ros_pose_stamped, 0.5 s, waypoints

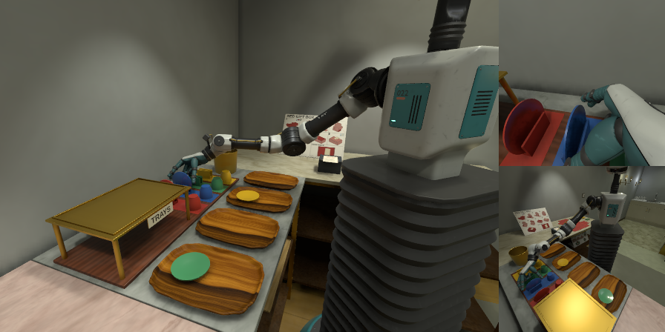R 604 -554 74, 49 48 -73, 74 -67 6, 96, tips 15 -12 123, 24 106 124, 6 106 126, -10 40 64, -22 40 58. Base. Camera 656 398 445, -33 -89 -32, -94 34 2
pose: {position: {x: 0.6041, y: -0.5544, z: 0.0737}, orientation: {x: -0.845, y: -0.386, z: -0.348, w: 0.124}}
gripper: {position: 0.0960}
thumb: {thumb_x: 0.0147, thumb_y: -0.0123, thumb_z: 0.1230}
index: {index_x: 0.0239, index_y: 0.1055, index_z: 0.1244}
middle: {middle_x: 0.0061, middle_y: 0.1058, middle_z: 0.1258}
ring: {ring_x: -0.0098, ring_y: 0.0403, ring_z: 0.0639}
little: {little_x: -0.0217, little_y: 0.0396, little_z: 0.0579}
base: {forward: 0.0000, left: 0.0000, turn_left: 0.000}

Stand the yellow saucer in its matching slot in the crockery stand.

pose: {position: {x: 0.5712, y: -0.5370, z: 0.1389}, orientation: {x: -0.810, y: -0.462, z: -0.329, w: 0.150}}
thumb: {thumb_x: 0.0152, thumb_y: -0.0116, thumb_z: 0.1230}
index: {index_x: 0.0238, index_y: 0.1049, index_z: 0.1245}
middle: {middle_x: 0.0060, middle_y: 0.1060, middle_z: 0.1258}
ring: {ring_x: -0.0098, ring_y: 0.0402, ring_z: 0.0661}
little: {little_x: -0.0217, little_y: 0.0397, little_z: 0.0588}
